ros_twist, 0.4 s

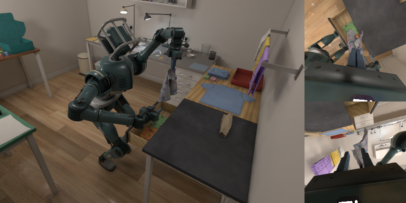R 444 -125 940, 0 98 -20, -100 0 -1, 36. L 436 58 1147, 0 1 -100, 74 -67 -1, 2. Base. Camera 826 -914 1592, -39 73 -57, 86 51 6

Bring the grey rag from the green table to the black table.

right_twist: {linear: {x: 0.009, y: 0.016, z: 0.017}, angular: {x: 0.00, y: 0.00, z: 0.00}}
right_gripper: {position: 0.036}
left_twist: {linear: {x: 0.000, y: -0.001, z: 0.000}, angular: {x: 0.00, y: 0.00, z: -0.58}}
left_gripper: {position: 0.000}
cmd_vel: {linear: {x: 0.000, y: 0.000}, angular: {z: 0.000}}
